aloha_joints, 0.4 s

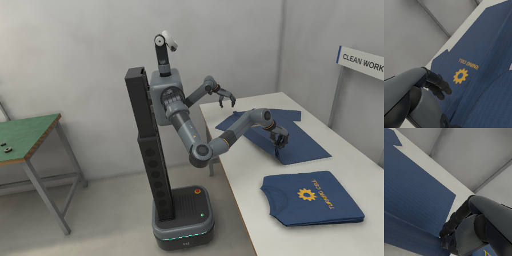R joints 14 59 -20 117 39 -70 39, 574 -304 928, -1 1 -100, 100 2 -1, 0, tips 15 38 123, 24 50 125, 6 51 124, -13 48 121. L joints -11 14 -10 142 8 -86 1, 444 236 929, 10 6 -99, -97 23 -8, 58, tips 17 -9 124, 27 -84 125, 6 -84 125, -16 -84 121. Torso joints 661. Base. Camera 88 -1242 1655, 5 86 -51, 99 -12 -11
[-0.199, 0.237, -0.167, 2.481, 0.134, -1.508, 0.020, 0.61, 0.017, -0.009, 0.124, 0.027, -0.084, 0.125, 0.006, -0.084, 0.125, -0.016, -0.084, 0.121, 0.237, 1.032, -0.344, 2.044, 0.687, -1.215, 0.681, 0.00, 0.015, 0.038, 0.123, 0.024, 0.050, 0.125, 0.006, 0.051, 0.124, -0.013, 0.048, 0.121, 0.661, 0.000, 0.000, 0.000]

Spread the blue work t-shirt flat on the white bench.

[-0.196, 0.578, -0.272, 2.459, 0.351, -1.300, 0.166, 0.60, 0.017, -0.009, 0.124, 0.027, -0.083, 0.125, 0.006, -0.084, 0.125, -0.016, -0.085, 0.121, 0.238, 1.033, -0.342, 2.045, 0.689, -1.217, 0.680, 0.00, 0.021, 0.072, 0.105, 0.022, 0.029, 0.114, 0.006, 0.042, 0.119, -0.013, 0.048, 0.121, 0.660, 0.000, 0.000, 0.000]
